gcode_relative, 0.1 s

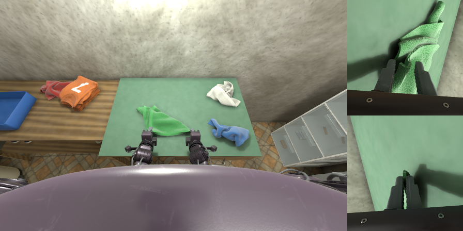R 413 -107 33, 82 1 -57, -57 0 -82, 4. L 409 131 40, 81 1 -58, 58 0 81, 30. Base. Head 0 60. Camera 120 0 730, 50 0 -87, 0 -100 0

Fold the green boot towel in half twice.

T1 G91 G1 X0.0 Y0.0 Z0.0 A0.0 B0.0 C0.0 S0.0
T2 G91 G1 X-3.8 Y-0.1 Z3.7 A0.0 B1.7 C0.0 S30.0
